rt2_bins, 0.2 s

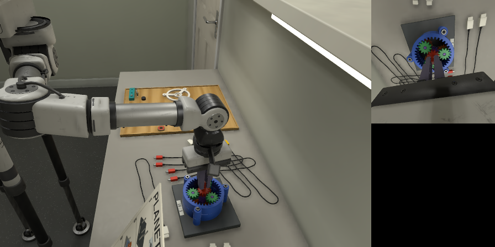R 703 -335 100, 0 -1 -100, -98 -20 0, 7. Base. Camera 587 -802 641, 11 80 -59, 99 -12 2

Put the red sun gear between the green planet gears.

0 128 128 127 128 128 116 254 128 128 128
